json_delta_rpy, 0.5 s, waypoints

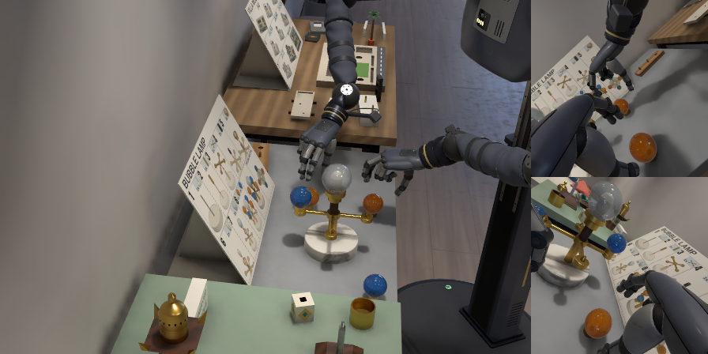R 497 -104 898, 28 19 -94, 77 54 34, 84, tips 15 -3 125, 24 96 125, 6 96 126, -10 40 66, -21 39 59. L 359 4 903, 24 -21 -95, -72 61 -32, 67, tips 15 -6 124, 23 -87 126, 6 -88 126, -10 -40 66, -22 -39 60. Camera 1175 1264 1864, -31 -78 -54, -93 36 2

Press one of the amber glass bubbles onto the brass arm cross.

{"right": {"position": {"x": 0.1, "y": 0.1, "z": -0.1}, "grip": 0.88, "thumb": {"thumb_x": 0.1, "thumb_y": -0.9, "thumb_z": 0.0}, "middle": {"middle_x": 0.0, "middle_y": 0.2, "middle_z": 0.0}, "ring": {"ring_x": -0.1, "ring_y": 0.0, "ring_z": -0.2}, "little": {"little_x": 0.3, "little_y": 0.0, "little_z": 0.1}}, "left": {"position": {"x": 12.2, "y": -13.1, "z": -59.6}, "rotation": {"roll": 0.0, "pitch": 0.0, "yaw": -0.5}, "grip": 0.67, "thumb": {"thumb_x": 0.1, "thumb_y": -1.3, "thumb_z": 0.1}, "index": {"index_x": 0.0, "index_y": 1.3, "index_z": 0.0}, "middle": {"middle_x": 0.0, "middle_y": 1.8, "middle_z": -0.7}, "ring": {"ring_x": 0.0, "ring_y": -0.1, "ring_z": 0.2}, "little": {"little_x": 0.2, "little_y": 0.0, "little_z": 0.0}}}
